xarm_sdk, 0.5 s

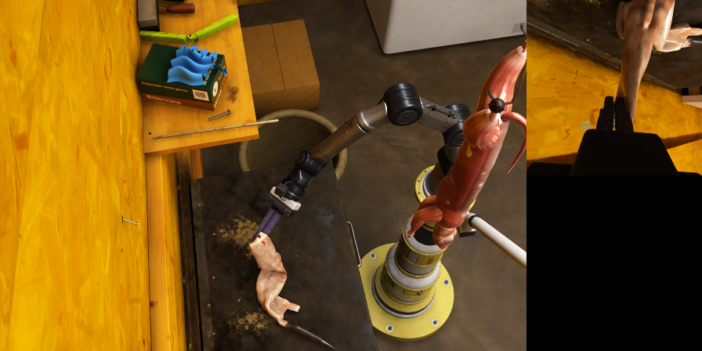R 564 118 175, 66 54 -52, -64 77 0, 3. Camera 558 756 1516, -2 -53 -85, -99 14 -6
arm.set_servo_cartesian([564.4, 118.3, 174.8, 179.7, 58.8, -140.8])
arm.set_gripper_position(27)

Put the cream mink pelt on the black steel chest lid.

arm.set_servo_cartesian([566.3, 40.1, 78.6, 180.0, 54.5, -144.3])
arm.set_gripper_position(0)
